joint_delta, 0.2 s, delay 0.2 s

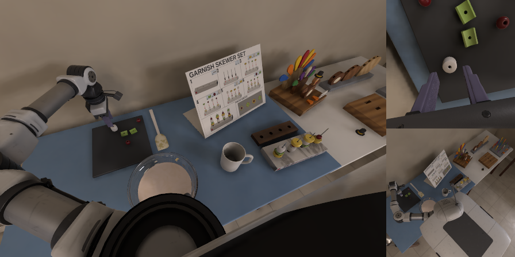R joints -56 96 96 85 84 85 64, 801 141 77, 0 1 -100, -100 4 0, 38. Torso joints 681. Base. Head -22 52. Camera 240 -28 606, 57 -23 -79, -38 -93 0

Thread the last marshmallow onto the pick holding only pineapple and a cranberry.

R506475523494522475499500 B500500500
